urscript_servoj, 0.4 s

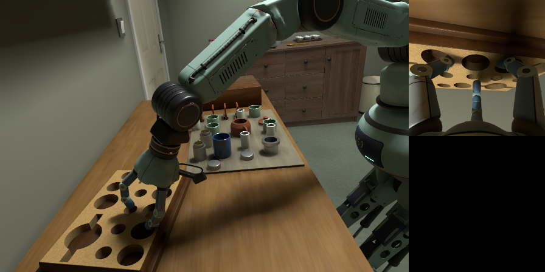R joints -25 58 54 -23 40 -19, 687 278 48, 42 -2 -91, 49 85 21, 69, tips 0 -51 147, 36 27 147, -28 16 145. Torso joints 255. Base. Camera 520 782 437, 3 -91 -41, -99 1 -11
servoj([-0.4354, 1.0079, 0.9490, -0.4020, 0.6921, -0.3259])
rq_move(131)
set_thumb([0.000, -0.051, 0.147])
set_index([0.036, 0.027, 0.147])
set_middle([-0.028, 0.016, 0.145])
set_torso([0.255])
set_base([0.000, 0.000, 0.0000])

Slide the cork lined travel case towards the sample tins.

servoj([-0.4848, 0.8545, 1.2831, -0.5351, 0.5474, -0.1286])
rq_move(149)
set_thumb([0.000, -0.040, 0.146])
set_index([0.036, 0.016, 0.146])
set_middle([-0.033, 0.020, 0.146])
set_base([0.000, 0.000, -0.0001])
